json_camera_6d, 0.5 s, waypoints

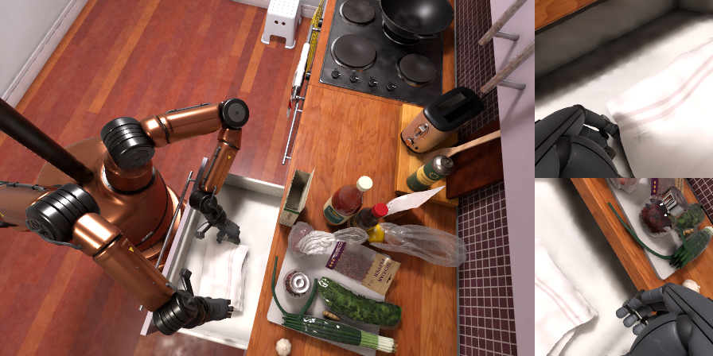R -152 355 829, -31 34 89, 95 16 27, 45, tips 13 11 105, 18 68 105, 4 68 105, -11 68 102. L -144 237 1079, -22 69 69, -97 -19 -12, 30, tips 12 -10 105, 13 -68 105, 5 -37 62, -9 -34 55. Camera 1833, 6 -37 -93
{"right": {"position": [-0.152, 0.355, 0.829], "rotation": [0.054, -0.927, 0.371, 0.950, 0.162, 0.266], "gripper": 0.045, "thumb": [0.013, 0.011, 0.105], "index": [0.018, 0.068, 0.105], "middle": [0.004, 0.068, 0.105], "ring": [-0.011, 0.068, 0.102]}, "left": {"position": [-0.144, 0.237, 1.079], "rotation": [-0.050, 0.694, -0.718, -0.975, -0.191, -0.116], "gripper": 0.030, "thumb": [0.012, -0.010, 0.105], "index": [0.013, -0.068, 0.105], "middle": [0.005, -0.037, 0.062], "ring": [-0.009, -0.034, 0.055]}}

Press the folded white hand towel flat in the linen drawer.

{"right": {"position": [-0.152, 0.355, 0.830], "rotation": [0.054, -0.927, 0.371, 0.950, 0.162, 0.266], "gripper": 0.045, "thumb": [0.013, 0.011, 0.105], "index": [0.018, 0.068, 0.106], "middle": [0.004, 0.068, 0.105], "ring": [-0.011, 0.068, 0.102]}, "left": {"position": [-0.144, 0.238, 1.081], "rotation": [-0.040, 0.700, -0.713, -0.970, -0.199, -0.142], "gripper": 0.030, "thumb": [0.012, -0.010, 0.105], "index": [0.013, -0.068, 0.105], "middle": [0.005, -0.037, 0.062], "ring": [-0.009, -0.034, 0.054]}}
